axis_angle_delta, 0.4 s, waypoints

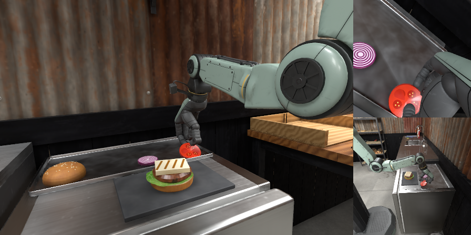R 665 -61 35, -27 3 -96, 96 -10 -27, 23, tips 22 26 129, 22 84 131, 8 52 90, -13 49 80. Camera 140 284 240, 86 -49 -16, -50 -86 -4

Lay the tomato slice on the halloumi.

position: -1.3 0.0 1.0; rotation: -0.15 0.99 0.00 1.6; gripper: 1.9; thumb: 0.0 0.2 0.0; index: 0.0 -0.2 0.0; middle: -0.1 0.0 0.0; ring: 0.0 -0.1 0.0
